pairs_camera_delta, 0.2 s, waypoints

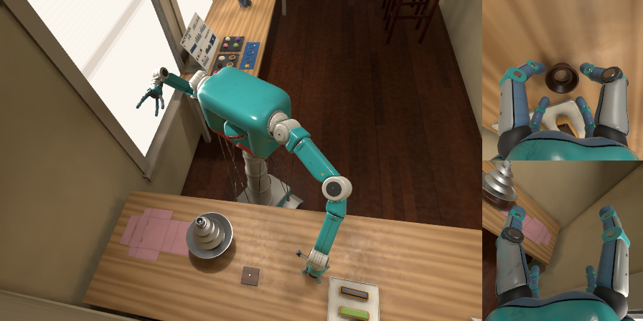R -477 -281 1504, -15 91 -38, -97 -6 24, 126, tips 0 -73 123, 72 0 123, 0 72 123, -72 0 123. L 338 505 1315, 15 55 82, -14 -81 57, 71, tips 0 42 123, 42 0 123, 0 -42 123, -42 0 123. Base. Camera 1456, -15 -55 -82

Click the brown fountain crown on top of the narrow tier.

R: position x=+0 y=+0 z=+0 | L: position x=+3 y=+14 z=+17 rotation rx=-0.1 ry=+0.1 rz=+0.0 grip=-2 thumb thumb_x=+0 thumb_y=-1 thumb_z=+0 index index_x=-1 index_y=+0 index_z=+0 middle middle_x=+0 middle_y=+1 middle_z=+0 ring ring_x=+0 ring_y=+0 ring_z=+0 | base forward=+0 left=+0 turn_left=+0.0
